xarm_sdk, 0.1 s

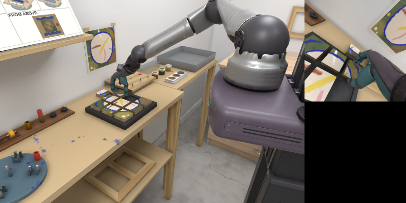R 585 -285 901, 0 0 -100, 96 -28 0, 51, tips 16 13 124, 24 79 125, 6 79 125, -10 43 56, -22 42 51. Base. Camera 154 585 1385, 25 -84 -49, -95 -30 2
arm.set_servo_cartesian([584.8, -285.0, 900.8, -179.8, 0.1, 73.7])
arm.set_gripper_position(453)
arm.move_thumb(15.7, 12.7, 124.4)
arm.move_index(23.8, 78.9, 125.5)
arm.move_middle(6.3, 78.9, 125.4)
arm.move_ring(-10.2, 42.9, 55.6)
arm.move_little(-21.8, 41.6, 50.8)
base.move(0.0, 0.0, 0.0)

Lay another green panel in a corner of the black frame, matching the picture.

arm.set_servo_cartesian([584.7, -285.1, 900.8, -179.8, 0.1, 73.6])
arm.set_gripper_position(467)
arm.move_thumb(15.7, 10.7, 124.4)
arm.move_index(23.8, 80.9, 125.5)
arm.move_middle(6.3, 80.9, 125.4)
arm.move_ring(-10.6, 42.4, 55.9)
arm.move_little(-21.4, 41.5, 50.9)
base.move(-0.1, -0.2, 0.0)
